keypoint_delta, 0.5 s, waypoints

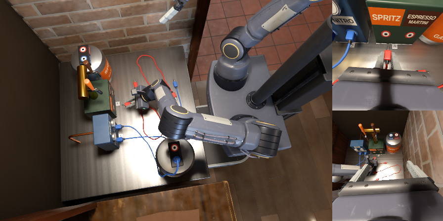R -25 637 583, -66 74 -15, -22 0 98, 110. L -194 1076 378, -73 67 -8, -10 1 99, 19. Base. Camera 1142, -1 95 30, 100 1 0

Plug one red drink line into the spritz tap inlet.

R500500500500500500500500500 L478493489501500480498500517
